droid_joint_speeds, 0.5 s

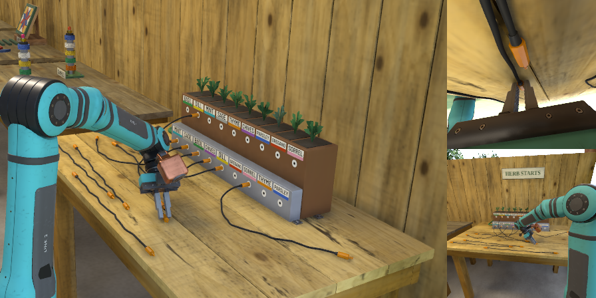R joints -42 3 116 -26 93 144, 481 242 836, -7 -65 -75, 99 -10 0, 12. Base. Camera -48 -1141 1547, 43 84 -32, 90 -44 5

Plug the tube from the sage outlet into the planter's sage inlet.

[-0.08, 0.00, -0.16, -0.15, 0.00, -0.30, 1.00, 0.000, 0.000, 0.000]
